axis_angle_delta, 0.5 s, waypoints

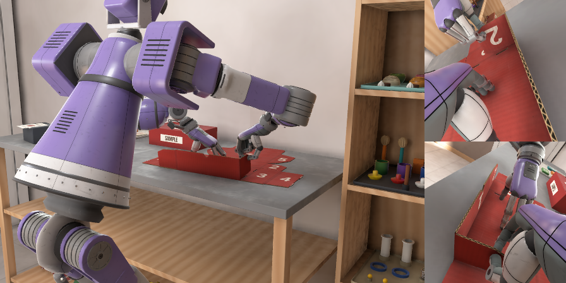R 493 -122 55, -15 -1 -99, -1 100 -1, 0, tips 18 36 106, 20 50 107, 6 45 63, -10 43 55. L 486 41 15, 3 -3 -100, -33 94 -3, 96, tips 15 13 122, 21 -106 124, 3 -108 125, -13 -107 122. Base. Camera -741 -844 433, 80 56 -21, 58 -82 1

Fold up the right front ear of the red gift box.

right position: 1.0 0.0 -1.6; rotation: -0.40 -0.85 0.35 0.7; thumb: 0.4 2.3 -1.6; index: 0.5 -2.0 -1.7; middle: 0.0 0.0 0.0; ring: 0.0 0.0 0.0
left position: -0.3 0.0 -1.6; rotation: -0.74 0.57 -0.35 1.1; gripper: 9.0; thumb: 0.2 -0.5 0.1; middle: 0.3 0.7 0.2
base: 0.0 0.0 0.0
